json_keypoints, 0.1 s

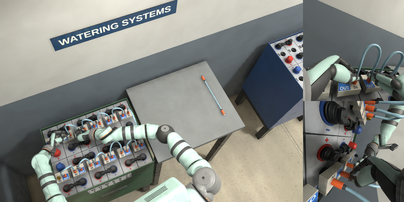R 681 71 927, 85 -2 -52, 3 100 1, 0, tips 9 36 103, 13 50 107, 5 38 53. L 697 129 926, -12 -88 -47, -99 13 0, 0, tips 12 -35 105, 14 -50 107, 5 -38 53. Base. Camera 32 114 2394, 34 -28 -90, -60 -80 2
{"right": {"points": [578.8, 73.3, 989.8, 680.9, 61.0, 927.3, 681.6, 80.9, 927.6], "thumb": [9.1, 35.6, 102.6], "index": [12.9, 50.0, 106.6], "middle": [5.4, 37.9, 52.8]}, "left": {"points": [710.6, 234.1, 981.7, 686.8, 130.2, 925.7, 706.6, 127.6, 925.8], "thumb": [11.8, -34.9, 104.6], "index": [13.8, -50.1, 107.0], "middle": [5.4, -37.6, 53.0]}, "base": [0.0, 0.0, 0.000]}

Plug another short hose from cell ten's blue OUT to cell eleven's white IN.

{"right": {"points": [582.2, 70.4, 980.3, 683.6, 56.8, 916.8, 684.3, 76.8, 916.8], "thumb": [19.8, 73.2, 74.4], "index": [24.4, 3.0, 70.0], "middle": [5.3, 37.9, 52.1]}, "left": {"points": [711.8, 233.7, 974.3, 687.2, 130.3, 917.6, 707.1, 127.6, 917.5], "thumb": [20.6, -78.6, 71.3], "index": [25.8, -0.8, 67.7], "middle": [5.4, -37.5, 53.0]}, "base": [0.0, 0.1, 0.000]}
